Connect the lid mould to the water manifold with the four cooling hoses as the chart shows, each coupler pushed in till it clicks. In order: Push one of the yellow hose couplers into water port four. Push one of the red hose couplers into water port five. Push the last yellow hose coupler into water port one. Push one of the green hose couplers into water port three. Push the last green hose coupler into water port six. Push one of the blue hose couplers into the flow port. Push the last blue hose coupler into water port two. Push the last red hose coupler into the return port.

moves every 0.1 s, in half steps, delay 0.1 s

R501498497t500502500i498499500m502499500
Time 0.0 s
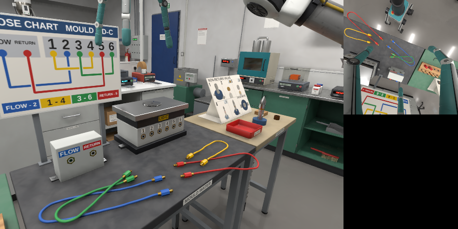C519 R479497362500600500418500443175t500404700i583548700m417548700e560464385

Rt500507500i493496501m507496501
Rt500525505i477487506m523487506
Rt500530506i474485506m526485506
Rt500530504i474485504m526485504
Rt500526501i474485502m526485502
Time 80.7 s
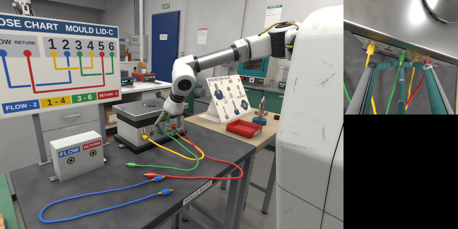C519 R497589450478589541587498550007t500490700i503508699m492509701e593489420

R498500501e508496499
R502500495e510492498
R503500492e508496499
R503500492i503493500
Ri503491499
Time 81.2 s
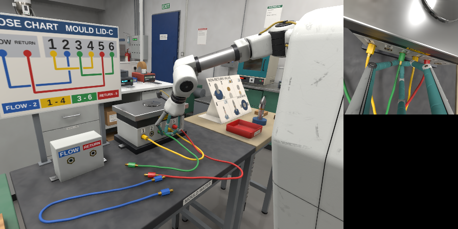C519 R497589450477588542587499549007t500489701i505506700m494508701e594488420

R501500493t500505499i504488498
Ri502487497
Ri501486497
Ri499485497
Rt500492499i498497500
Rt500495498i497496500
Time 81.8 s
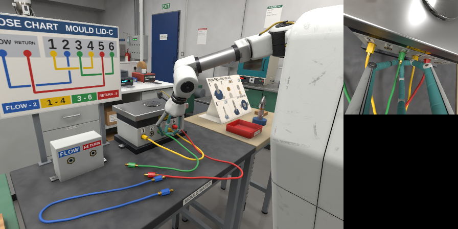C519 R498589449477587543587499549006t500488702i507505699m495507700e595488420

Rt500495498i496495500
Rt500491499i495494499
Rt500488501i495493498
Rt500488501
Rt500493501i496493496
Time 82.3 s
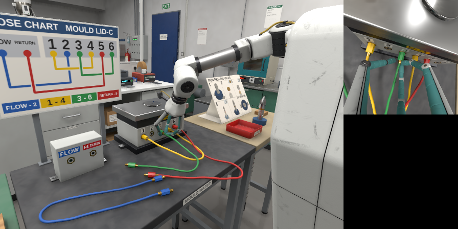C519 R498589449477587543587499549014t500474700i506504700m494505700e595488420

hold
Ri497494496
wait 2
Ri496495499
Ri496495500
Ri495495500
Ri495495500
R498494494
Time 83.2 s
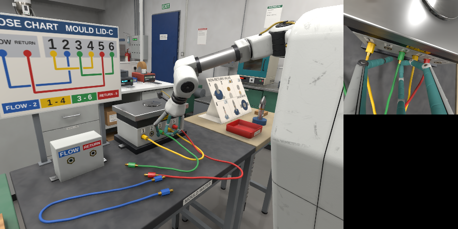C519 R498589449477587543587499549018t500467701i506503700m495505700e595488420

R497488493i496496498
R495478487500496500500i496496496
R491468478500492500500i499497497
R481462460501482502500i500497497
R472462442501470502500t500501500i502500499
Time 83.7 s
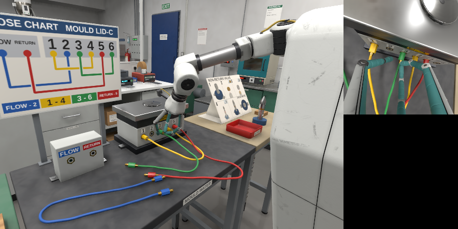C519 R497586448476587542586499551018t500467701i504500698m493506700e596487420

R459470426502456504500t500502499i502503501
R448482411502444504500t500503499i501503502e508498499
R441492399502436504500e500500500
R434498393502432504500
R436504397502432504500t500501500
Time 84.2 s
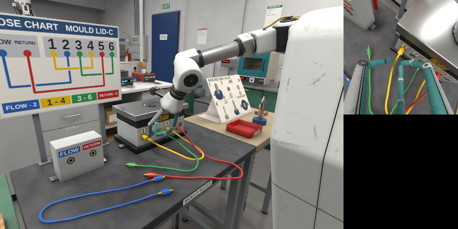C519 R487582430461586532562499578016t500470700i506503699m494504700e596485419

R440514406500438504500
R451526423500450504500
R463538442500462504500
R475548461499476503500
R486552477501486502500e487532505
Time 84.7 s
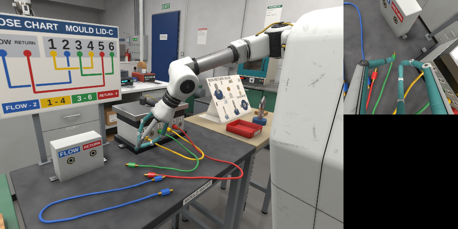C519 R475586412450585515528500596016t500471700i506503699m494504700e591489420

R495546489e493524503
R498536494e494520502
R500522496e496510502
Re503510501
hold
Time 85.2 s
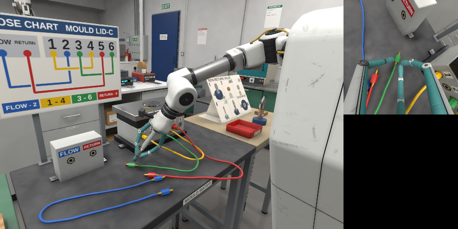C519 R474595410449585513524500597016t500471700i506503699m494504700e588494421

hold
R499498498
hold
R499500498
R499506498
R501512497
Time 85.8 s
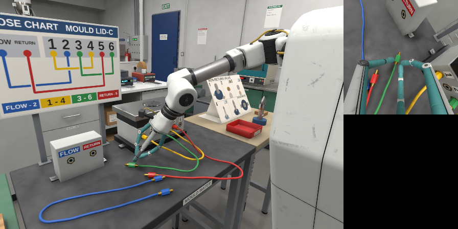C519 R474595410449585513524500597016t500471700i506503699m494504700e588495421

R500522500500502500500
R500530500
R499532498
R501532497e496514502
R501524497
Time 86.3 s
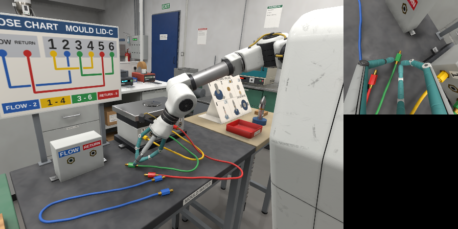C519 R474600411449585513525500597016t500471700i506503699m494504700e587498421

R501516497
R498510496
hold
hold
hold
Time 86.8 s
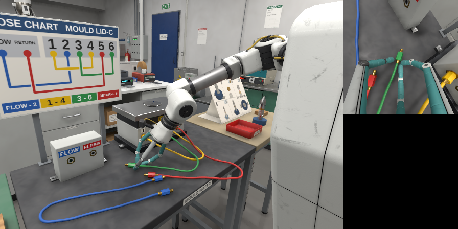C519 R474604411449585513525500597015t500471700i506503699m494503700e586499421

Rt500507501m500499499
hold
Rt500508501m500499500
Rt500510500
Rt500511499m501501500
Rt500511499m501501501
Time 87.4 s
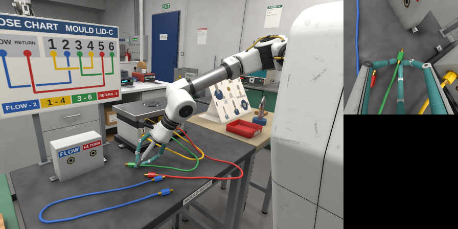C519 R474604411449585513525500597009t500480701i506503699m494503699e586499421

Rt500513497
Rt500514497i499497500m500498500
Rt500516495i499494500m499495499
Rt500517494i499491499m499492499
Rt500517494i499487498m499490499
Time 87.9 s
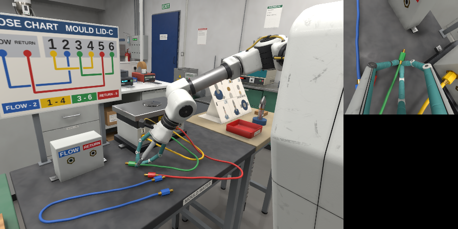C519 R474604411449585513525500597006t500489701i506507700m495507700e586499421

Ri498485496m499494499
Rt500506498i500496499m500496500
Rt500510496i500494498m499495499
Rt500514494i500491497m500496499
Rt500517493i500488497
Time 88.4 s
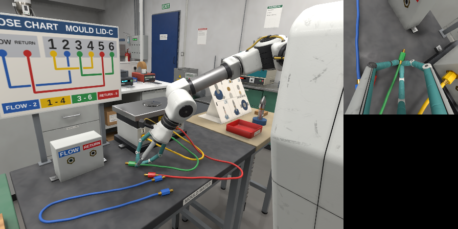C519 R474604411449585513525500597006t500488701i506506700m495507700e586499421

R501498497t500517494i499486498
Rt500517494i498485498m499496500
hold
hold
R498494496
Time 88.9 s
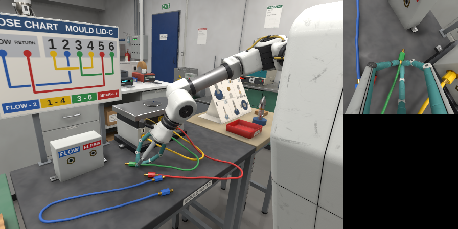C519 R474604411449585513525500597006t500489700i506506700m495508700e586499421

R498486496
R498470496
R499454498
R499438498
R501428497
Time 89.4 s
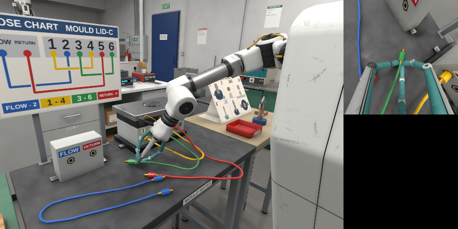C519 R474600411449585513525500597006t500490700i506506700m495508700e587497421

R500434496
R500450496
R498472496e510484498
hold
R498494496
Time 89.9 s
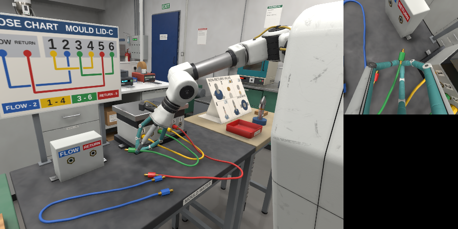C519 R474589411449585513525500597006t500490700i506506700m495508700e590492420

hold
hold
hold
R506492498500504500500
R513484499500510500500
R523470499499520498500
